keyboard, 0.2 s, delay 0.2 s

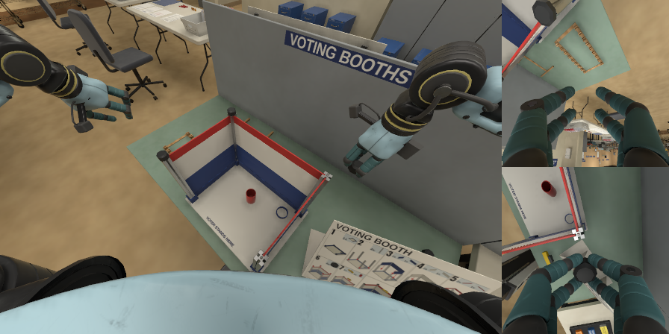R 264 341 232, 0 100 2, 83 -1 55, 6, tips 19 -11 129, 19 11 130, -19 11 130, -19 -12 130. L -368 299 389, -4 85 52, -99 5 -16, 28, tips 18 22 131, 19 -22 132, -19 -22 131, -19 22 131. Base. Camera 782, 0 83 56, 100 0 0

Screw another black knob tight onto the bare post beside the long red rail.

R> a1 f3 w1 x6 L> x1
